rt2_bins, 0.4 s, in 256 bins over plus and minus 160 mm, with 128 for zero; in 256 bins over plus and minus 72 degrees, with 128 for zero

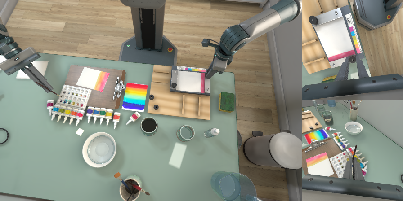R 652 -340 141, 48 48 -73, 71 -70 0, 5. L 448 387 56, 0 0 -100, -99 17 0, 25. Base. Camera 863 145 770, -31 -5 -95, -12 99 -1

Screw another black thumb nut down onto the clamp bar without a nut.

0 128 128 128 128 128 128 255 128 128 128 128 128 41 217 128 128 128
